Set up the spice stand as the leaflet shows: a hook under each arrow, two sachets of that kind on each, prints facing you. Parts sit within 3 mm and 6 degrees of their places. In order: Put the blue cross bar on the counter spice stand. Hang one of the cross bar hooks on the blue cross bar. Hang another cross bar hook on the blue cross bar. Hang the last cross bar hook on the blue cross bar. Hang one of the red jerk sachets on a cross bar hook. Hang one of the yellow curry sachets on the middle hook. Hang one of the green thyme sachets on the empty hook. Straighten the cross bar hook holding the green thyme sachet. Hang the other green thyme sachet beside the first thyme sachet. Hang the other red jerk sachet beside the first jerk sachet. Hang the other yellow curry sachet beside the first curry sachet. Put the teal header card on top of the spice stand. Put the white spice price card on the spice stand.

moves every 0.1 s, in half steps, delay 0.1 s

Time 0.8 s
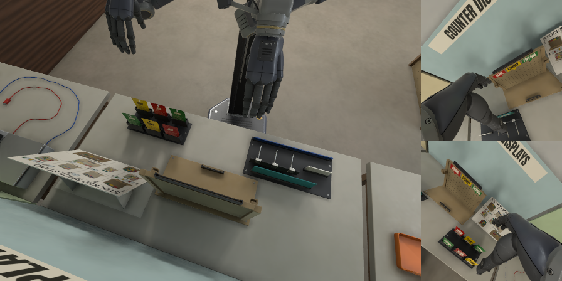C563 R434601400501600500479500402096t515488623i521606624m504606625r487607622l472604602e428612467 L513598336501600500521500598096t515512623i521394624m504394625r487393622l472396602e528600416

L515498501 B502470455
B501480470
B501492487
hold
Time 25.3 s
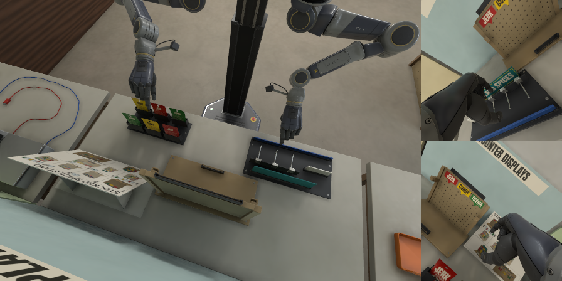C563 R446643363497591458494458410031t515514625i515576625m506544575r490540567l479539560e411608478 L578684347506597476526522594031t515486625i515424625m506456574r490460567l479461560e652607398

Rt500509500i500489500 L571558503497496494500t500491500i500511500e518518548
Rt500510500i500494500 L563556504498498495500t500490500i500506500
Rt500503499i500496499r500500499 L547546505t500496499i500505499
Rt501515496i502483495m500500498r500500498l500501498 L530532502t501484495i502517494m500500498r500500498l500499498
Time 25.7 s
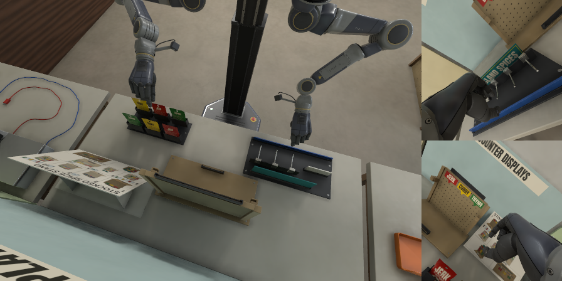C563 R446643363497591458494458410013t515525625i516563626m506544574r490540567l479539560e411608478 L594697348513596474524522594013t515475625i516437626m506456574r490460567l479461560e657612410

Rt500504500i500499500m500499500r500500499l500501500 L513516500t500497500i500501500m500500501r500500499l500499500
Rm500500501 Lt501488497i502510497m500500499r500500498l500500499
Rt500501500i500501500m500500501l500500501 Lt499504502i498491503m500500501r500500501l500500501
Rt499500501i499503501r500500501 Lt499503502
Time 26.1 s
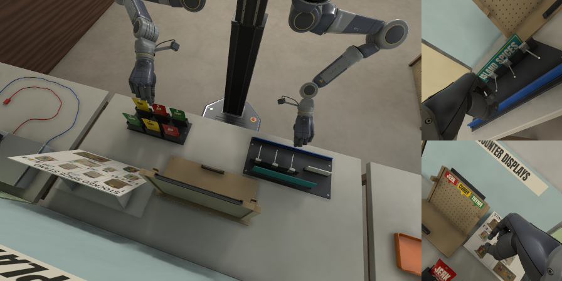C563 R446643363497591458494458410004t515532624i516559625m506543575r490540565l479540559e411608478 L598701348513596474524522594000t516463622i517448623m506456573r490460565l479461559e657614413

L501498503t499505502l500500501
hold
L501506503i500499500
Ri500501500 L500520500
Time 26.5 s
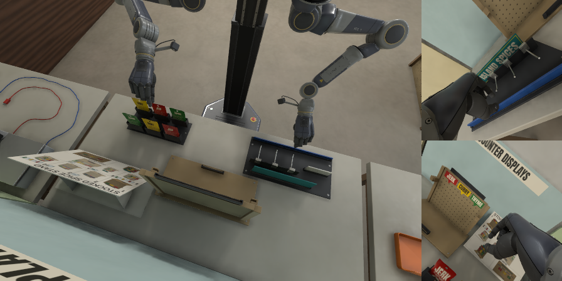C563 R446643363497591458494458410005t515532625i515560626m506544575r490540566l479539560e411608478 L598701348513596474524522594005t515468624i515439626m506456574r490460566l478461560e657614413

L500532500
L500540500498498499500e493536496
L499536502t500495500i500505500
L499524502
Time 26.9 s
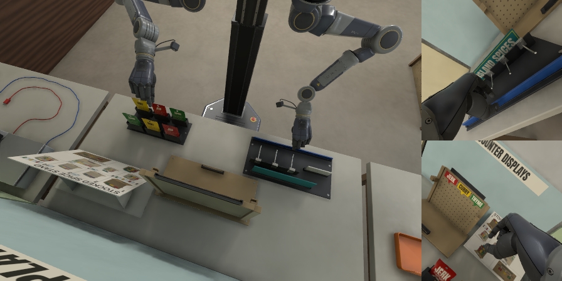C563 R446643363497591458494458410005t515532625i516561626m506544575r490540566l479539560e411608478 L598708348513596474524523594005t515468624i516439626m506456574r490460566l478461560e656620413

L501512503t500495500i501506500
L499504502t500495500i501506500
Lt500496500i501506500
Lt500498499i500504498
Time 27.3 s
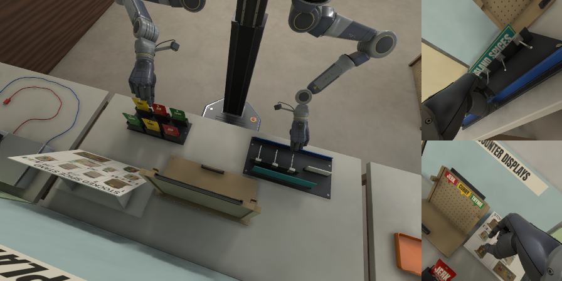C563 R446643363497591458494458410005t515532625i516561626m506544575r490540566l479539560e411608478 L597711348514596474523523595000t515462625i516444626m506456574r490460566l478461560e656623413

Lt501493497i501509496m500500498r500500498l501500498
L502490501t502486494i502512494m500500497r500500497
L501474503t502484494i502512495m500500497r500500497l501500497
L496454500t502482494i503514494m500500497r500500497
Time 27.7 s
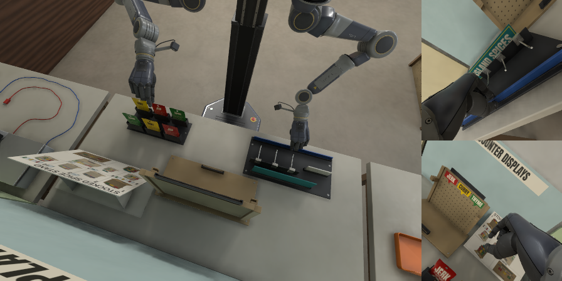C563 R446643363497591458494458410005t515532625i516561626m506544575r490540566l479539560e411608478 L597711347514596474524523595000t515463624i516448626m506456572r490460565l479461558e656622413

L487442495t502484495m500500497r500500497l501500498
L466440487m500500497r500500497l500500498e496460457
L442448474e477478427
L424456464i501517493m500500497r500500497l500500498
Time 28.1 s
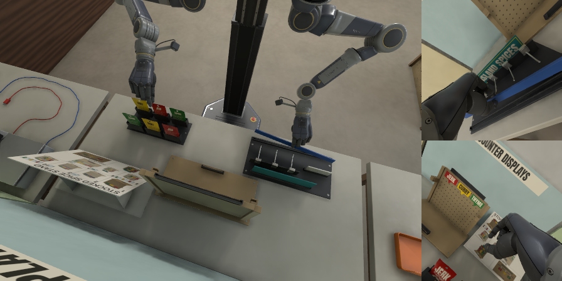C563 R446643363497591458494458410005t515532625i516561626m506544575r490540566l479539560e411608478 L594699346513596474523523595000t515460624i519446626m506456569r490460561l479461555e656615409

L417458461
L414460461t503486495m500500497r500499497l500499498
L416460462e442502417
L416458462t505486495i496515493m500499498l500499498e437498422
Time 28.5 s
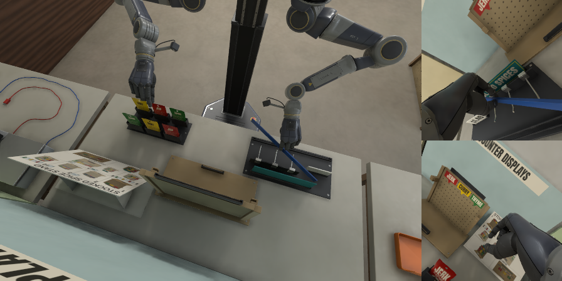C563 R446643363497591458494458410005t515532625i516561626m506544575r490540566l479539560e411608478 L576690337514596474524522595000t514459624i524448626m506456565r490460558l479460553e647616390

L416458462e434498429
L416460462t506485495i495516493m500499498r500499499l500499499e430498436
L417458461e427492441
L417458461t508486495r499498499e424488446
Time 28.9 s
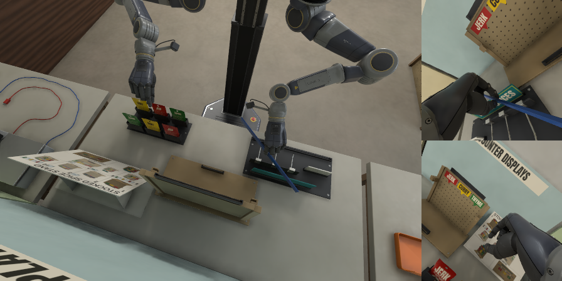C563 R446643363497591458494458410005t515532625i516561626m506544575r490540566l479539560e411608478 L557682328514596474523522595000t514459624i526450625m506455563r490459557l478459551e632615374

L416458462t503488496i492510496
L416458462
L417460461i494512495
L417460461t508488496i499515493e418486470
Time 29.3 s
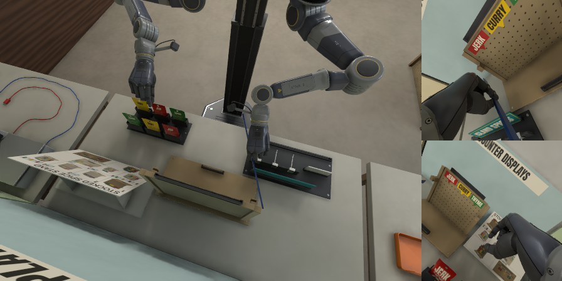C563 R446643363497591458494458410005t515532625i516561626m506544575r490540566l479539560e411608478 L538673319514596474524522595000t508456623i521449626m506455562r490457556l478458551e615613363

L418458463e420480476
L418458463e417478481
L416460462t506487495i493511495
L419462462
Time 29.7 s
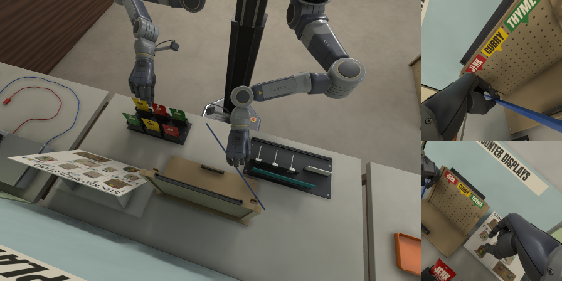C563 R446643363497591458494458410005t515532625i516561626m506544575r490540566l479539560e411608479 L519664310514596474523522595000t510456623i527452625m506455562r490457556l478458551e596609358

L424466460t507487496
L433476460t512486496
L445490459e431500507
L457500461497502501500e443500509
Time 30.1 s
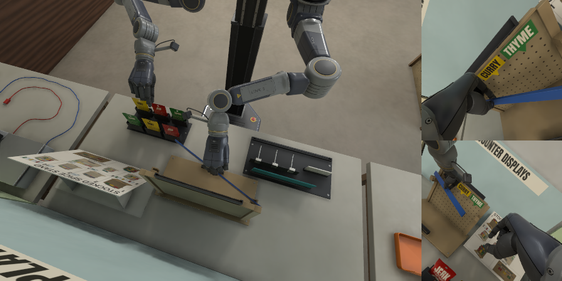C563 R446643363497591458494458410005t515532625i516561626m506544575r490540566l479539560e411608479 L501658301514596474523522595000t505458623i517449626m506455562r490457556l478458551e578608357

L466504466
L480504478
L493500492
hold
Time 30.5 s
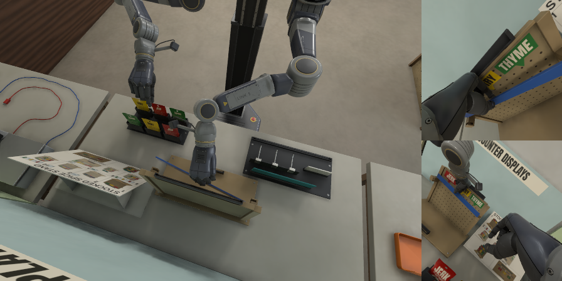C563 R446643363497591458494458410005t515532625i516561626m506544575r490540566l479539560e411608479 L493658293514595474524523594000t507459624i516448626m506455562r490457556l478458551e567608359

hold
Lt509484495
hold
hold
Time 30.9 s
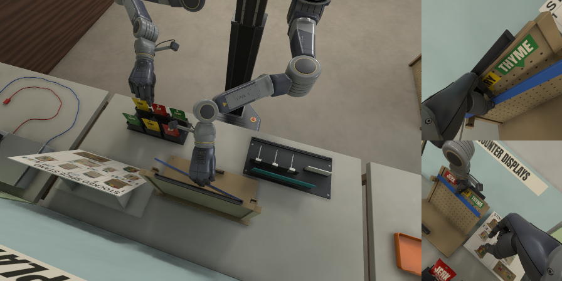C563 R446643363497591458494458410005t515532625i516561626m506544575r490540566l479539560e411608479 L493658293514595473524523594000t507460624i517448626m506455562r490457556l478458551e567608359

L502500501501498498500
L501500503501494498500
L501498503501492498500
L501498503501492498500
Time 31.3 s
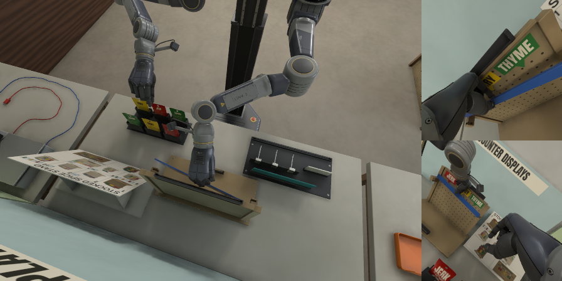C563 R446643363497591458494458410005t515532625i516561626m506544575r490540566l479539560e411608479 L493659293516595475520522595000t507459624i517448626m506455562r490457556l478458551e565608360

L502498501501492498500
L502498501502492496500
L502500501502492496500t508484495
L502500501501492498500
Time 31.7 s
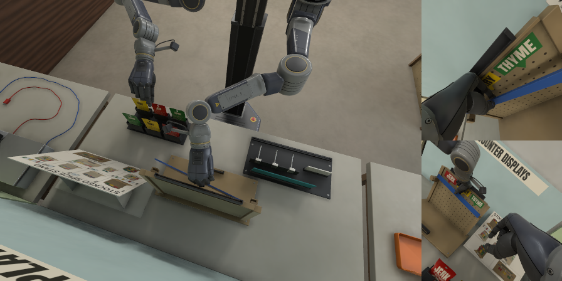C563 R446643363497591458494458410005t515532625i516561626m506544575r490540566l479539560e411608479 L493659293520595477515520597000t507459624i517448626m506455562r490457556l478458551e560608361

L502502501501494498500
L502506501
L502514501500498500500
L504518502
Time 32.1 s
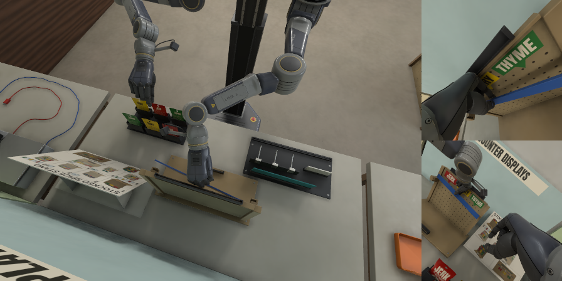C563 R446643363497591458494458410005t515532625i516561626m506544575r490540566l479539560e411608479 L492661293521595478512520597000t506459624i517448626m506455562r490457556l478458551e558609362

L504518502
L504516502
L503510504
hold
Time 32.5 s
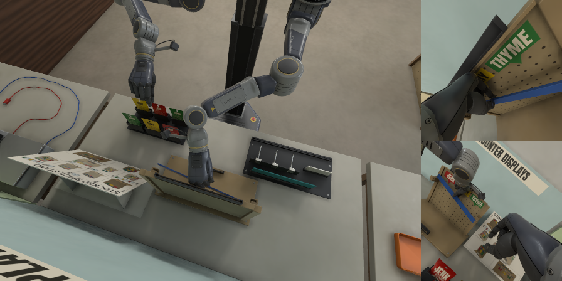C563 R446643363497591458494458410005t515532625i516561626m506544575r490540566l479539560e411608479 L493665293521595478511520597000t506459624i517448626m506455562r490457556l478458551e557611363

hold
L502498501
Lt507484495
hold
Lt507486495i502514494
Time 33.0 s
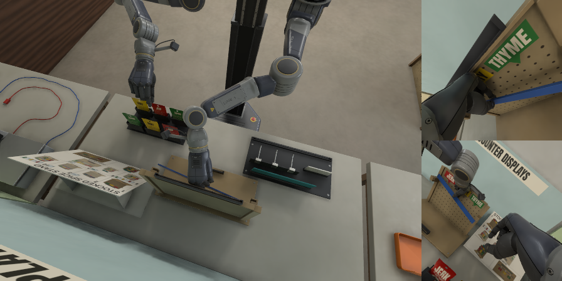C563 R446643363497591458494458410005t515532625i516561626m506544575r490540566l479539560e411608479 L492665293521595478511520597000t506459624i517448626m506455562r490457556l478458551e557612363

Lt508488496i502512495
Lt508489497i502511496
Lt508491498i502510497
Li501510497m500500501
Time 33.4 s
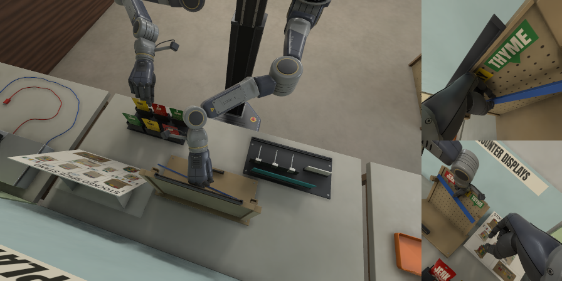C563 R446643363497591458494458410005t515532625i516561626m506544575r490540566l479539560e411608479 L492665293521595478511520597000t506459623i517447626m506455562r490457556l478458551e557612363

Lt507492498i501509497
Lm500500502r500500501l501500501
Lt507492498
Li501506498m500501501r500500501
